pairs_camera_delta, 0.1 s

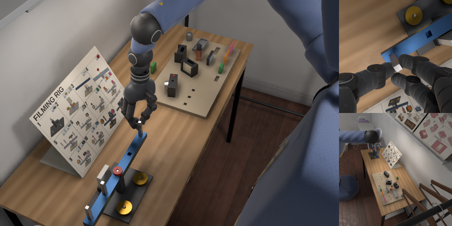R -106 27 1288, -7 77 63, -82 31 -47, 0, tips 0 -12 176, 15 13 179, -15 4 175. Base. Camera 1156, 0 -68 -73

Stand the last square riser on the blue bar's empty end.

position x=+0 y=+3 z=+3 rotation rx=-0.1 ry=-0.5 rz=-0.6 thumb thumb_x=+0 thumb_y=+7 thumb_z=-3 index index_x=+0 index_y=-13 index_z=-5 middle middle_x=+0 middle_y=+0 middle_z=+0 | base forward=+0 left=+0 turn_left=+0.0
